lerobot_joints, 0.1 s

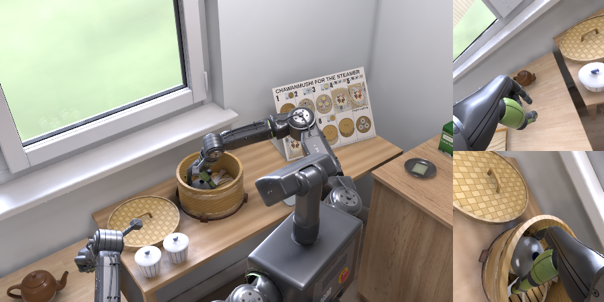R joints 113 36 -115 92 86 -64 44, 555 -176 94, -18 -15 -97, 96 18 -20, 96, tips 15 -10 124, 24 104 125, 6 103 125, -10 40 63, -22 40 58. L joints 115 75 -93 115 81 -78 41, 460 330 191, 0 0 -100, -100 1 0, 7, tips 15 -31 124, 15 -62 126, 7 -44 74, -10 -40 66, -21 -39 59. Torso joints 309. Base. Camera -427 759 1263, 54 -59 -60, -76 -65 -5
{"right_j1.pos": 112.9, "right_j2.pos": 35.8, "right_j3.pos": -115.0, "right_j4.pos": 91.6, "right_j5.pos": 86.0, "right_j6.pos": -63.6, "right_j7.pos": 43.9, "right_grip.pos": 100, "right_thumb_x.pos": 15.4, "right_thumb_y.pos": -9.7, "right_thumb_z.pos": 123.7, "right_index_x.pos": 23.9, "right_index_y.pos": 103.6, "right_index_z.pos": 125.0, "right_middle_x.pos": 6.0, "right_middle_y.pos": 103.4, "right_middle_z.pos": 125.5, "right_ring_x.pos": -10.2, "right_ring_y.pos": 40.0, "right_ring_z.pos": 63.4, "right_little_x.pos": -21.8, "right_little_y.pos": 39.8, "right_little_z.pos": 58.5, "left_j1.pos": 114.7, "left_j2.pos": 74.8, "left_j3.pos": -93.3, "left_j4.pos": 115.3, "left_j5.pos": 80.7, "left_j6.pos": -77.5, "left_j7.pos": 41.4, "left_grip.pos": 8, "left_thumb_x.pos": 14.9, "left_thumb_y.pos": -30.8, "left_thumb_z.pos": 124.4, "left_index_x.pos": 15.4, "left_index_y.pos": -62.2, "left_index_z.pos": 125.8, "left_middle_x.pos": 6.7, "left_middle_y.pos": -43.9, "left_middle_z.pos": 73.8, "left_ring_x.pos": -9.5, "left_ring_y.pos": -40.2, "left_ring_z.pos": 65.8, "left_little_x.pos": -21.0, "left_little_y.pos": -38.9, "left_little_z.pos": 59.2, "t1.pos": 308.5, "forward.pos": 0.0, "left.pos": 0.0, "turn_left.pos": 0.0}

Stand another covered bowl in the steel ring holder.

{"right_j1.pos": 115.5, "right_j2.pos": 35.8, "right_j3.pos": -112.7, "right_j4.pos": 90.2, "right_j5.pos": 89.1, "right_j6.pos": -67.3, "right_j7.pos": 41.3, "right_grip.pos": 100, "right_thumb_x.pos": 15.4, "right_thumb_y.pos": -9.4, "right_thumb_z.pos": 124.3, "right_index_x.pos": 23.8, "right_index_y.pos": 103.5, "right_index_z.pos": 125.5, "right_middle_x.pos": 6.0, "right_middle_y.pos": 103.5, "right_middle_z.pos": 125.4, "right_ring_x.pos": -10.1, "right_ring_y.pos": 40.0, "right_ring_z.pos": 64.6, "right_little_x.pos": -21.8, "right_little_y.pos": 39.6, "right_little_z.pos": 59.4, "left_j1.pos": 114.8, "left_j2.pos": 74.8, "left_j3.pos": -93.3, "left_j4.pos": 115.4, "left_j5.pos": 80.7, "left_j6.pos": -77.5, "left_j7.pos": 41.4, "left_grip.pos": 7, "left_thumb_x.pos": 14.8, "left_thumb_y.pos": -30.6, "left_thumb_z.pos": 124.4, "left_index_x.pos": 14.6, "left_index_y.pos": -62.4, "left_index_z.pos": 125.1, "left_middle_x.pos": 6.7, "left_middle_y.pos": -43.9, "left_middle_z.pos": 73.8, "left_ring_x.pos": -9.5, "left_ring_y.pos": -40.3, "left_ring_z.pos": 65.2, "left_little_x.pos": -21.6, "left_little_y.pos": -38.9, "left_little_z.pos": 59.3, "t1.pos": 308.6, "forward.pos": 0.0, "left.pos": -0.1, "turn_left.pos": 0.0}
